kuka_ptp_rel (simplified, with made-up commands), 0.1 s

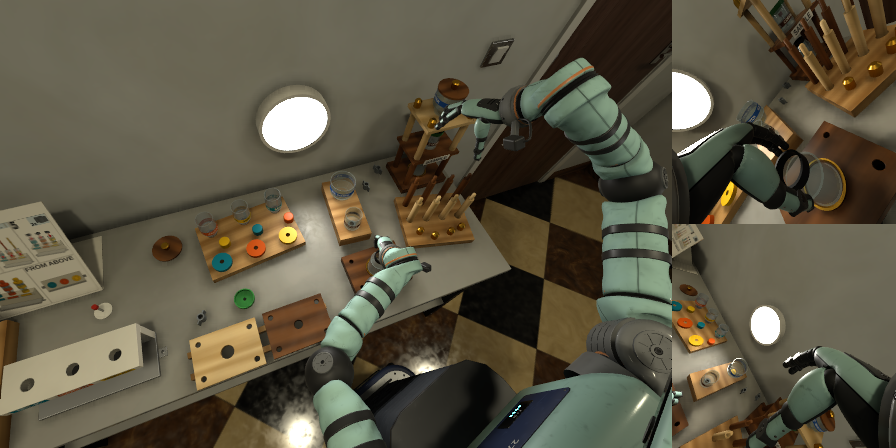R joints 91 72 -41 99 118 -118 81, 514 -263 522, 5 -4 -100, 100 5 4, 81, tips 13 -10 103, 20 89 104, 5 90 105. L joints 71 5 -70 71 54 -79 82, 496 -150 122, 0 0 -100, -91 42 0, 60, tips 12 -3 105, 20 -75 105, 6 -76 106. Torso joints 284. Base. Camera 306 228 965, 36 -34 -87, -58 -81 7

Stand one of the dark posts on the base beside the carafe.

R: PTP_REL {A1 0.06, A2 -0.28, A3 0.07, A4 -0.49, A5 1.14, A6 -1.39, A7 1.80}
L: PTP_REL {A1 -0.03, A2 -0.02, A3 -0.02, A4 -0.05, A5 -0.03, A6 0.05, A7 -0.02}
L: GRIP(60.7)
